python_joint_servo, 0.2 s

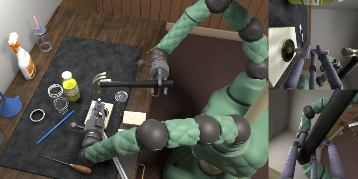R joints -17 33 20 103 80 88 62, 361 179 245, -42 88 21, 74 47 -49, 48. L joints 37 43 9 81 68 84 158, 595 299 96, 42 -91 -3, 46 19 87, 22. Torso joints 50. Camera 141 778 1114, 29 -51 -81, -87 -50 0
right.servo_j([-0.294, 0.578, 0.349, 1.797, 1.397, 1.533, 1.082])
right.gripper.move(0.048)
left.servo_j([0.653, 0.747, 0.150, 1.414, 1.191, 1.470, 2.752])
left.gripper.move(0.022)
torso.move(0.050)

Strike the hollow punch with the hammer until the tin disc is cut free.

right.servo_j([-0.296, 0.579, 0.350, 1.791, 1.392, 1.538, 1.050])
right.gripper.move(0.039)
left.servo_j([0.658, 0.757, 0.153, 1.409, 1.189, 1.471, 2.743])
left.gripper.move(0.000)
